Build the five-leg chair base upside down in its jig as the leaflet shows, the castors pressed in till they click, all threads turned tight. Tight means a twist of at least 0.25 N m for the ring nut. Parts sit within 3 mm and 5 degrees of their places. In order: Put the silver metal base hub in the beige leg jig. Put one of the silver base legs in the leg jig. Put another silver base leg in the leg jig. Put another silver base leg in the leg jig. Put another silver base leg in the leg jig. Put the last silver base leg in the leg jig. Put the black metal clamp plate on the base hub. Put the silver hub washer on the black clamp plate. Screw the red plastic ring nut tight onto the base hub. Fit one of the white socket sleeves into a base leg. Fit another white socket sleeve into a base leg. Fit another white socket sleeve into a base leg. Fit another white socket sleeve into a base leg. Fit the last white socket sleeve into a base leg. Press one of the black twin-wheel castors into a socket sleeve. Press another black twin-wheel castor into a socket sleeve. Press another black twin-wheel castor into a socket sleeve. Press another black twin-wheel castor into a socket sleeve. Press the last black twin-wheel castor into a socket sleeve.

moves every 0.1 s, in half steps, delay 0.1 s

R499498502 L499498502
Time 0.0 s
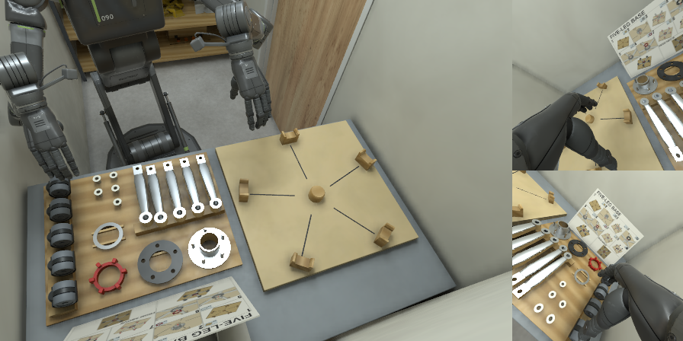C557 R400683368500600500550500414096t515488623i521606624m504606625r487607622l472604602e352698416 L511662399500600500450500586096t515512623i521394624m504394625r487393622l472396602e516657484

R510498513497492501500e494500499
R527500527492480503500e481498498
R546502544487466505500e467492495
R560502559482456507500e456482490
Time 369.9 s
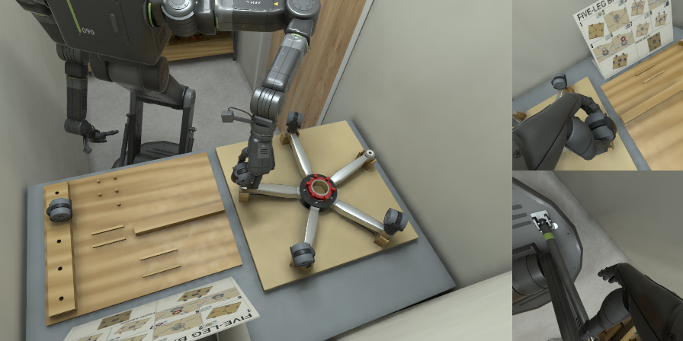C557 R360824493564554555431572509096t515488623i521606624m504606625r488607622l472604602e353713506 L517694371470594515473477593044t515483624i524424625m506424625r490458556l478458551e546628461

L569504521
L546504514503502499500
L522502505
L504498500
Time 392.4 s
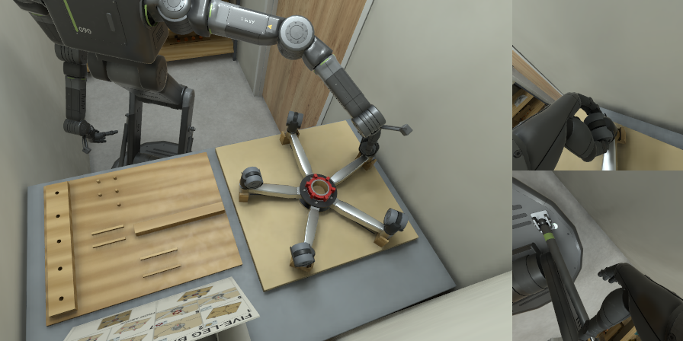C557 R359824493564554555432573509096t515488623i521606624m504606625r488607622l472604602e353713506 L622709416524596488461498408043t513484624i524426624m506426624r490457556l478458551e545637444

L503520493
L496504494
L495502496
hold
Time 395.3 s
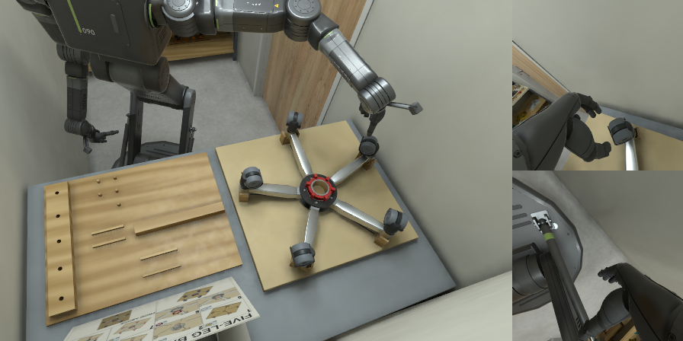C557 R360824493564554555431572509096t515488623i521606624m504606625r488607622l472604602e353713506 L612685419513599493460499408055t515489624i524418625m506418625r490460566l479460559e546629458

L428448515511500520500
L448464510509500515500
L467478505506500511500e497482507
L485490500502500505500
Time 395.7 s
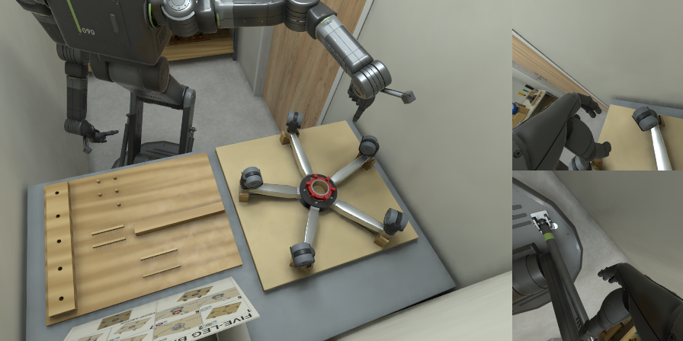C557 R360824493564554555431572509096t515488623i521606624m504606625r488607622l472604602e353713506 L599675422501600500460500408055t515489624i524418625m506418625r490460566l479461560e545625465

hold
hold
hold
hold
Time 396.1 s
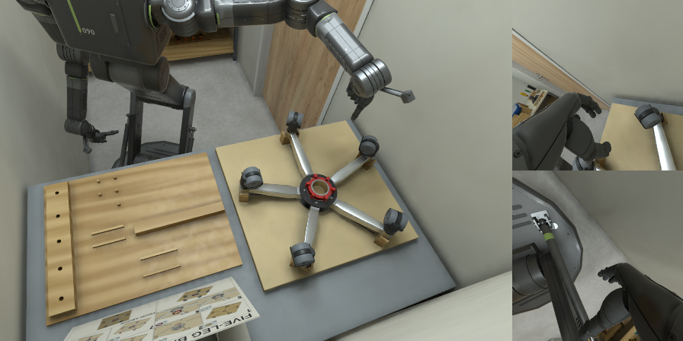C557 R360824492564554555431572509096t515488623i521606624m504606625r488607622l472604602e353713506 L598675422500600500460500408055t515489624i524418625m506418625r490460566l479461560e545623465

hold
hold
hold
hold
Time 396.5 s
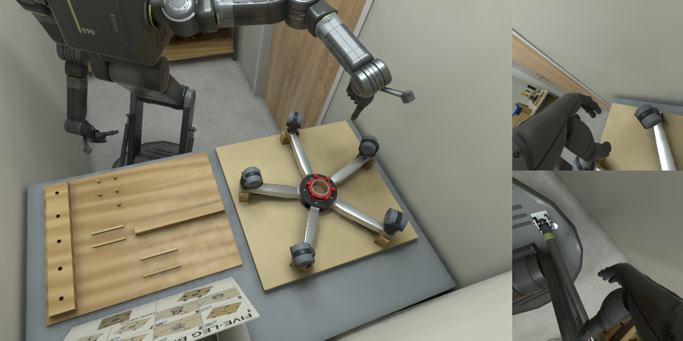C557 R360824492564554555431572509096t515488623i521606624m504606625r488607622l472604602e353713506 L598675422500600500460500408055t515489624i524418625m506418625r490460566l479461560e545623465

done
